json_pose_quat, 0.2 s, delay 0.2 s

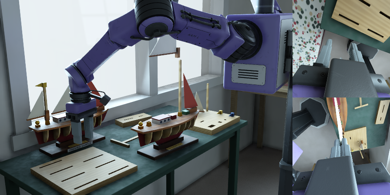R 455 -80 584, 0 0 -100, 97 -23 0, 5. L 477 481 212, 0 0 -100, 4 -100 0, 45. Base. Camera -268 1235 598, 53 -81 -24, -84 -55 -2
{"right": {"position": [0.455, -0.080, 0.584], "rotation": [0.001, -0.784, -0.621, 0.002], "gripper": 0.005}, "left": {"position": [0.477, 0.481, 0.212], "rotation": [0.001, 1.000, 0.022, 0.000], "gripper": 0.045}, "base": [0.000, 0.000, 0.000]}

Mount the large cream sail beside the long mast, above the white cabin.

{"right": {"position": [0.439, -0.076, 0.579], "rotation": [0.001, -0.785, -0.619, 0.001], "gripper": 0.000}}
